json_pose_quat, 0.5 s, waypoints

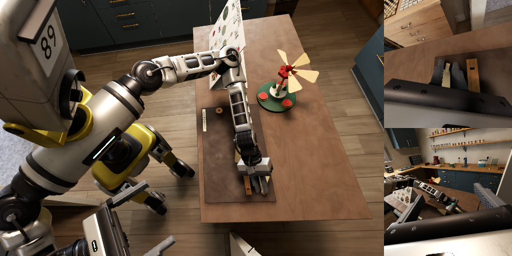R 332 -23 412, 32 94 -7, 94 -31 14, 110. L 500 224 41, 64 -39 -67, -77 -42 -49, 19. Base. Camera 440 45 793, -37 27 -89, 78 61 -14
{"right": {"position": [0.332, -0.023, 0.412], "rotation": [0.355, -0.562, -0.468, -0.582], "gripper": 0.110}, "left": {"position": [0.500, 0.224, 0.041], "rotation": [0.034, -0.738, 0.538, -0.406], "gripper": 0.019}, "base": [0.000, 0.000, 0.000]}

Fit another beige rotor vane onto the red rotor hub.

{"right": {"position": [0.332, -0.022, 0.412]}, "left": {"position": [0.500, 0.225, 0.042], "rotation": [0.034, -0.738, 0.537, -0.407], "gripper": 0.000}}
